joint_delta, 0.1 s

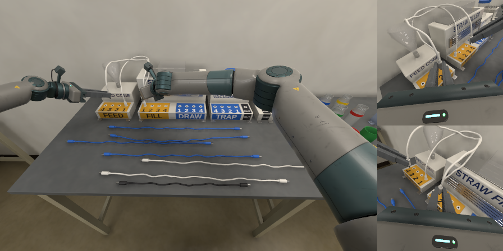R joints 92 2 -100 77 -131 41 60, 787 227 159, 63 52 -58, 63 -78 -1, 12. L joints 92 65 -103 80 -40 30 -56, 788 425 159, 67 -55 -50, -63 -77 0, 12. Torso joints 697. Base. Camera 139 5 567, 73 1 -69, 2 -100 0

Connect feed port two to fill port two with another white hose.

R435484499407419418496488 L373442605392594499357488 B500500500
